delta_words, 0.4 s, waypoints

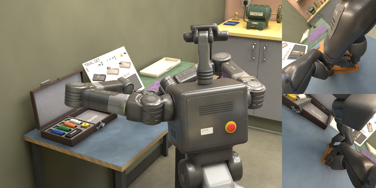R 32 841 1762, 0 100 1, -73 0 69, 0, tips 15 41 125, 21 53 126, 4 49 125, -13 47 122, -28 49 109. L -20 845 1825, 4 100 6, -52 7 -85, 4, tips 14 -31 125, 25 -52 126, 6 -49 125, -10 -40 66, -21 -39 60. Base. Camera 862, -1 37 93, 100 2 0

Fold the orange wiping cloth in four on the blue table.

R up 3t506542475i497475487m501489494r500501500l500500500 L left 1 down 4 near 1 tipaway 0 close 4t506454476i493521489m497519487r500500497l501500497 B500500500
